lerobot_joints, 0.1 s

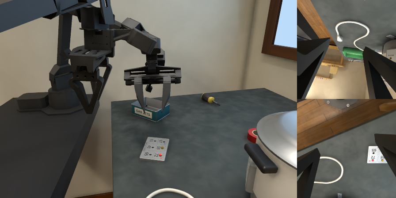R joints 62 40 34 5 108 66, 288 -3 184, -8 1 -100, 4 100 0, 66. L joints 33 20 93 55 55 -92, 410 79 126, -7 -76 -65, 99 -11 3, 40. Camera 371 -384 334, 6 93 -37, 100 -7 -3
{"right_j1.pos": 62.3, "right_j2.pos": 39.9, "right_j3.pos": 33.6, "right_j4.pos": 4.5, "right_j5.pos": 108.3, "right_j6.pos": 66.0, "right_grip.pos": 100, "left_j1.pos": 33.1, "left_j2.pos": 19.6, "left_j3.pos": 92.6, "left_j4.pos": 54.9, "left_j5.pos": 54.8, "left_j6.pos": -92.4, "left_grip.pos": 61}

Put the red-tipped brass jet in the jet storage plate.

{"done": true}
